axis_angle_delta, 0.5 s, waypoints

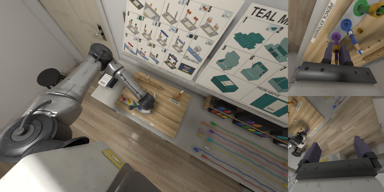R 300 -330 596, 0 0 -100, -39 -92 0, 94. L 345 121 126, 0 0 -100, 82 57 0, 22. Base. Head 37 69. Camera 205 34 813, 29 22 -93, 60 -80 0

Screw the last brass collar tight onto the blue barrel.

right position: 0.0 0.0 0.0
left position: 0.2 -0.2 0.2; rotation: -0.04 0.19 -0.98 0.2; gripper: 2.9
base: 0.0 0.0 0.0
